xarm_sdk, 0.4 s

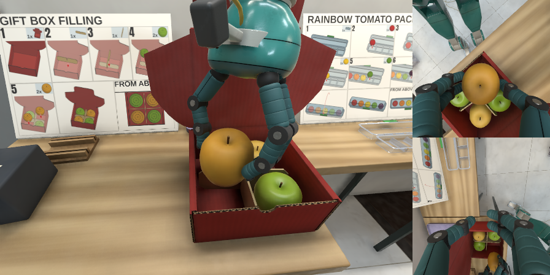R 496 -187 254, 9 5 -99, -90 -42 -10, 20, tips 0 -19 146, 12 18 147, -12 18 147. L 345 59 136, -30 5 -95, 33 94 -5, 57, tips 0 38 145, 12 -37 147, -12 -37 146. Base. Head 20 37. Camera 189 30 274, 75 27 -61, 34 -94 0
right.set_servo_cartesian([496.0, -186.8, 253.8, -174.1, 0.3, -65.2])
right.set_gripper_position(133)
right.move_thumb(0.0, -19.0, 145.6)
right.move_index(11.5, 17.9, 146.6)
right.move_middle(-11.5, 17.9, 146.6)
left.set_servo_cartesian([345.1, 58.9, 135.6, -176.9, -17.3, 159.5])
left.set_gripper_position(387)
left.move_thumb(0.0, 37.7, 145.1)
left.move_index(11.5, -36.7, 146.7)
left.move_middle(-11.5, -36.8, 146.4)
base.move(0.0, 0.0, 0.0)
head.move(20.0, 37.3)

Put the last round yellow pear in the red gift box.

right.set_servo_cartesian([496.1, -187.0, 253.6, -174.1, 0.3, -65.2])
right.set_gripper_position(135)
right.move_thumb(0.0, -19.6, 145.2)
right.move_index(11.5, 18.2, 146.7)
right.move_middle(-11.5, 18.2, 146.7)
left.set_servo_cartesian([347.1, 57.4, 105.9, -177.1, -16.9, 155.2])
left.set_gripper_position(288)
left.move_thumb(0.0, 18.3, 141.3)
left.move_index(11.5, -20.1, 143.7)
left.move_middle(-11.5, -21.2, 143.5)
base.move(0.1, 0.0, 0.0)
head.move(20.0, 37.1)
